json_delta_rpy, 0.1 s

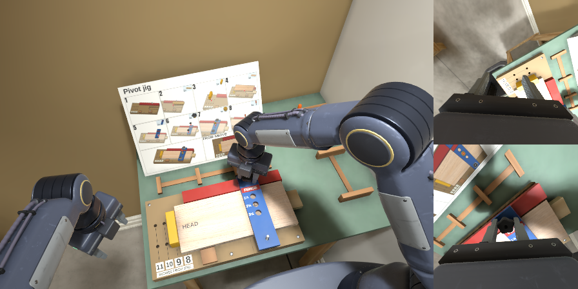R 452 28 940, 0 0 -100, -57 -82 0, 34. L 330 393 1040, 0 0 -100, 81 -59 0, 73. Base. Camera 81 177 1673, 57 -10 -82, -23 -97 -4

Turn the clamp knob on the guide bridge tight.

{"right": {"position": {"x": 0.3, "y": 0.0, "z": 0.0}, "rotation": {"roll": 0.1, "pitch": -0.2, "yaw": -12.9}, "grip": 0.00}}
